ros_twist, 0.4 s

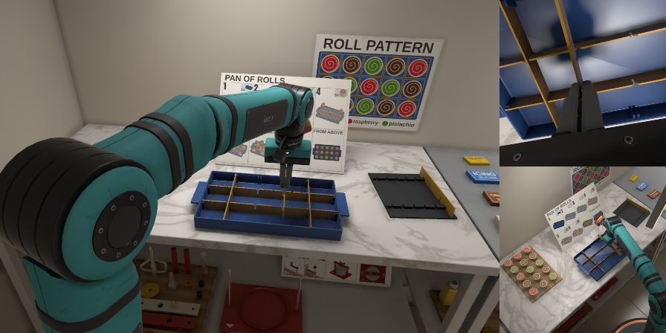R 618 -261 88, 5 -1 -100, 5 100 -1, 2. Base. Camera -149 -205 599, 85 4 -52, 6 -100 2

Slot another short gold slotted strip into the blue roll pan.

twist: {linear: {x: -0.001, y: 0.001, z: -0.009}, angular: {x: 0.00, y: 0.00, z: 0.00}}
gripper: {position: 0.000}
cmd_vel: {linear: {x: 0.000, y: 0.000}, angular: {z: 0.000}}
